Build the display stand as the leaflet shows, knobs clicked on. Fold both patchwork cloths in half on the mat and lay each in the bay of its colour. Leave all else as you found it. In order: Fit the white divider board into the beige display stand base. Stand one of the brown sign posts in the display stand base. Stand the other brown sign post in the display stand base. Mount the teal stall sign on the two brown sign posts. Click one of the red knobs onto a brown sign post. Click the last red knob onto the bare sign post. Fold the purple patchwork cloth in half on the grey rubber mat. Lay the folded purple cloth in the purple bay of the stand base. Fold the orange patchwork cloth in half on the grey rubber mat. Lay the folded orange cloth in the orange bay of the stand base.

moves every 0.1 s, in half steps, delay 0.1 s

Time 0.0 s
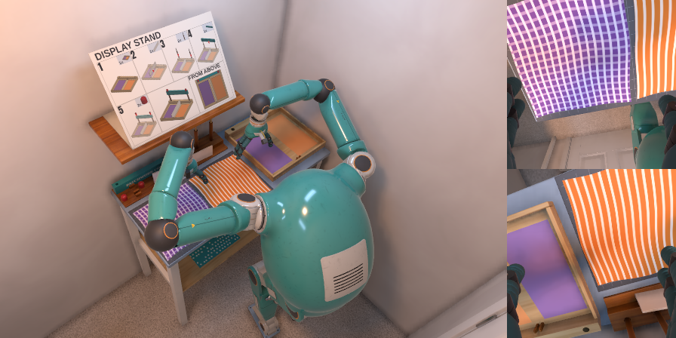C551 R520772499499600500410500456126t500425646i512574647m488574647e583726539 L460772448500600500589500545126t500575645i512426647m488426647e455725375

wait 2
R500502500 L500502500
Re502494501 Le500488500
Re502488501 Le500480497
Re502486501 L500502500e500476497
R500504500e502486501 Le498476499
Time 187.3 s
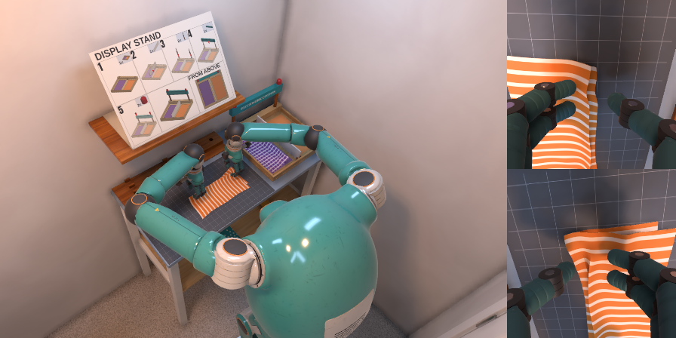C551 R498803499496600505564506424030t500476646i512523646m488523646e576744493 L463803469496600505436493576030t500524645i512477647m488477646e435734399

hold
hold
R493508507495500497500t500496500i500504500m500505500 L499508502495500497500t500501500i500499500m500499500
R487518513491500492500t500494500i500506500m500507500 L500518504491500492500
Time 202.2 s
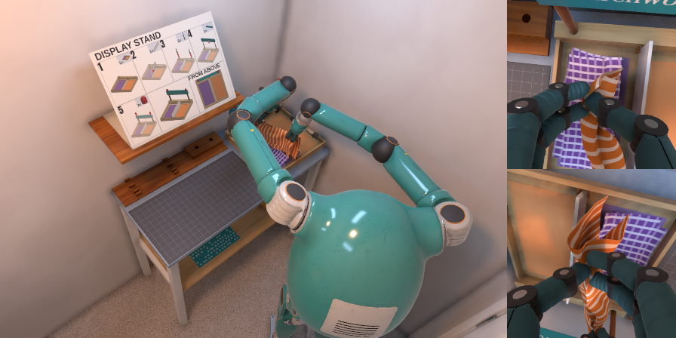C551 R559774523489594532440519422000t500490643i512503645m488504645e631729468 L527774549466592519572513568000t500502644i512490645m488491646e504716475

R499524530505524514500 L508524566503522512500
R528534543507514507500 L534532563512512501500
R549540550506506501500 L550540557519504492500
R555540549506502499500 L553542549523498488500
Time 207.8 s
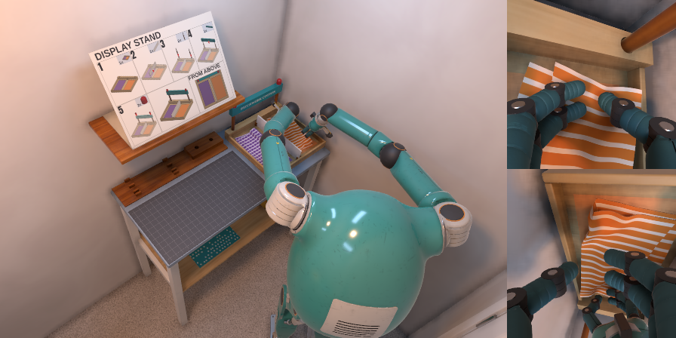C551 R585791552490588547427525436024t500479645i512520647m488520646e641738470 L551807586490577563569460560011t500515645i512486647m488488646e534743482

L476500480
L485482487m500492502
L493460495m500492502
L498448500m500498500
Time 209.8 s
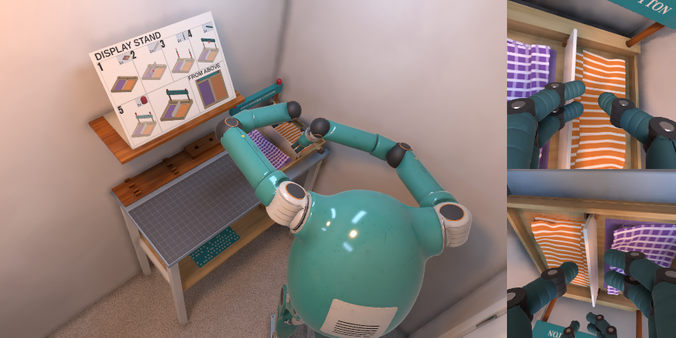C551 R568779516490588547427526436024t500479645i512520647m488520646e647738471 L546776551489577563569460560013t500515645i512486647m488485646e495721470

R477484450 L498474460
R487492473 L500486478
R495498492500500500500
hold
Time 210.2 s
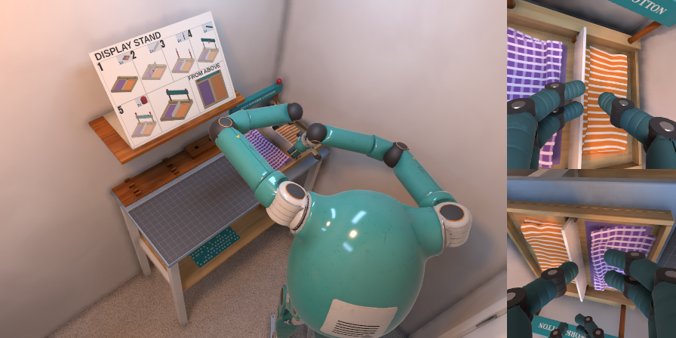C551 R564776507490588547427526436024t500479645i512520647m488520646e644737470 L546771543489577563569460560013t500515645i512486647m488485646e490717466

hold
Rt500496500i500505500m500505500 L500500500t500505500i500495500m500496500
Rt500490500i500511500m500511500 Lt500513500i500487500m500488500
R500500500m500510500 Lt500515500i500484500m500485500
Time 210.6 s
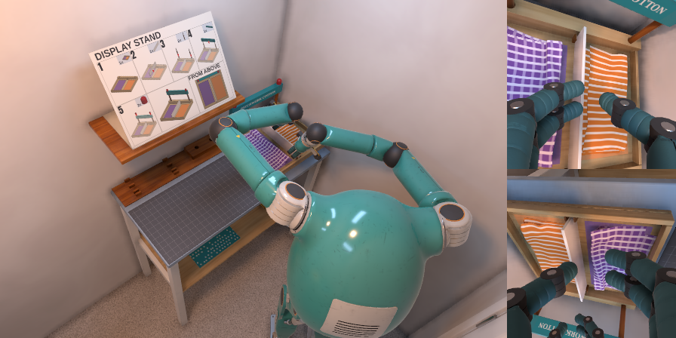C551 R564776507490588547427526436029t500477645i512522647m488522646e644737470 L546771543489577563569460560017t500518645i512484647m488483646e490717466

Li500488500
Lt500506500
hold
hold
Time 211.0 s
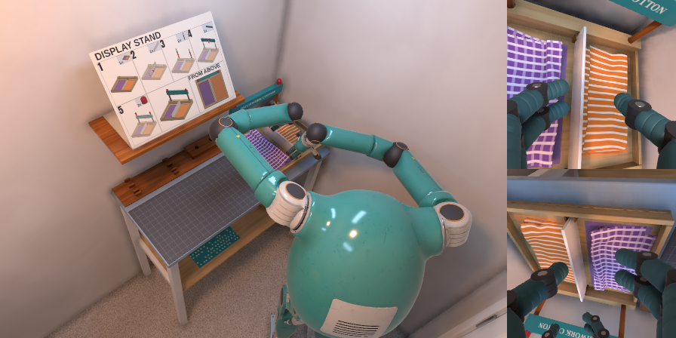C551 R564776507490588547427526436045t500469645i512531647m488530647e644737470 L546771543489577563569460560044t500531645i512470647m488470646e490717466

hold
hold
hold
hold
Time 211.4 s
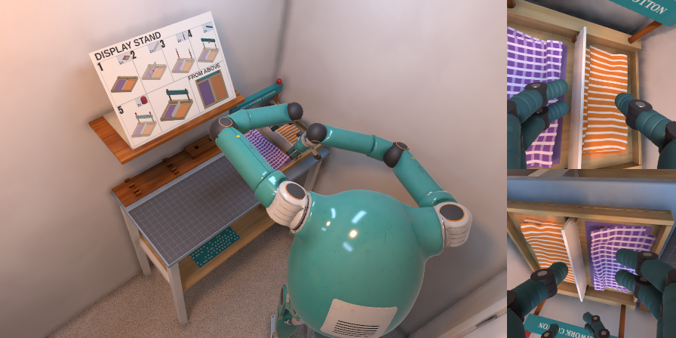C551 R564776507490588547427526436045t500469645i512531647m488531647e644737470 L546771543489577563569460560045t500532645i512470647m488470646e490717466

hold
hold
hold
hold
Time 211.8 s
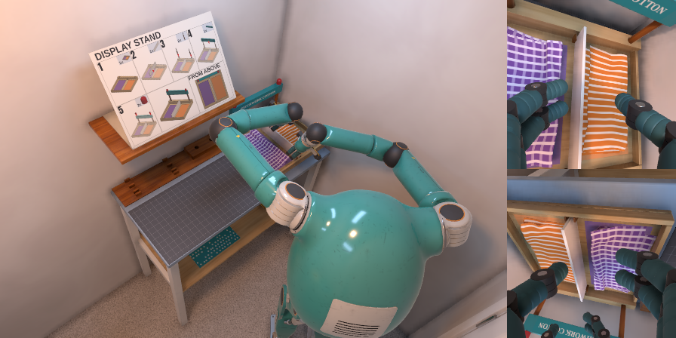C551 R564776507490588547427526436045t500469645i512531647m488531647e644737470 L546771543489577563569460560045t500532645i512470647m488470646e490717466

done
